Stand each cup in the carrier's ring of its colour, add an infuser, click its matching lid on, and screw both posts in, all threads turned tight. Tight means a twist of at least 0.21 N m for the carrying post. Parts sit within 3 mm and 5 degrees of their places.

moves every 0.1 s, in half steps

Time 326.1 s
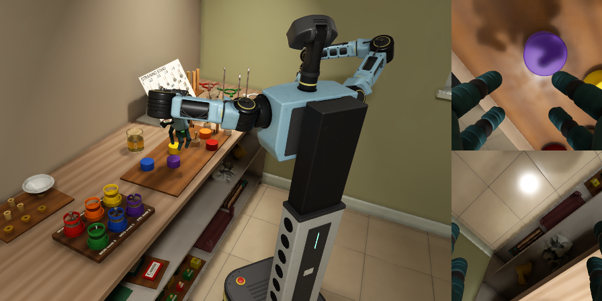C531 R599664644500600500409500458112t519434631i519566631m481566631r481434631e665590610 L458701591500600498443501582042t519529631i519471631m481472631r481529631e451622522

L556498644
L558500644
L558502644
L556504644
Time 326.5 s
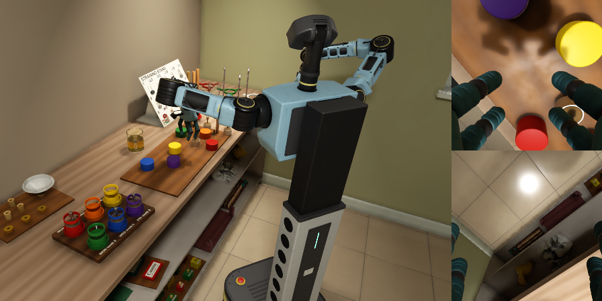C531 R599664644500600500409500458112t519434631i519566631m481566631r481434631e665590610 L467701616500600498443501582042t519529631i519471631m481472631r481529631e456621545

L555510640
L554518635
L546526614
L533530582
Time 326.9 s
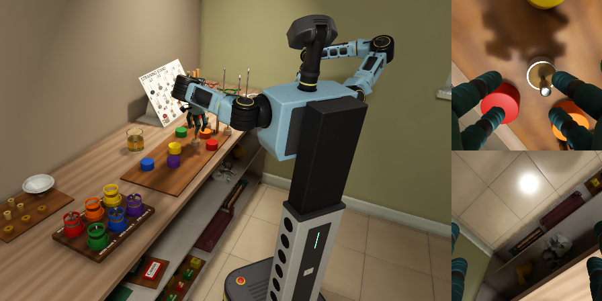C531 R599664644500600500409500458112t519434631i519566631m481566631r481434631e665590610 L475704637500600498443502582042t519529631i519471631m481472631r481529631e469626565

L520528549
hold
hold
L500502500
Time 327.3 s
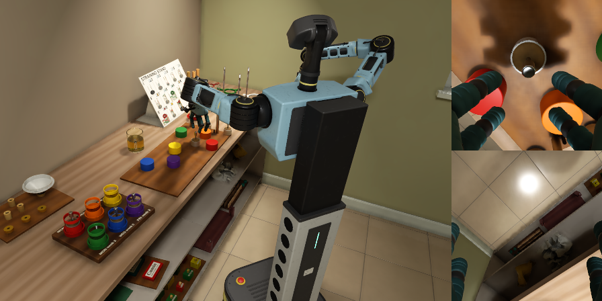C531 R599664644500600500409500458112t519434631i519566631m481566631r481434631e665590610 L477707643500600499443501582042t519529631i519471631m481472631r481529631e475630570

hold
hold
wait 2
L498500494
hold
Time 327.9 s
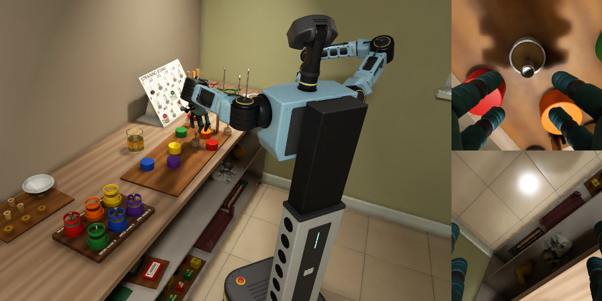C531 R599664644500600500409500458112t519434631i519566631m481566631r481434631e665591610 L477707644500600500443500582042t519529631i519471631m481472631r481529631e475630570

hold
hold
L499498498
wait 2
L501510498t500494500i500506500m500505500r500495500
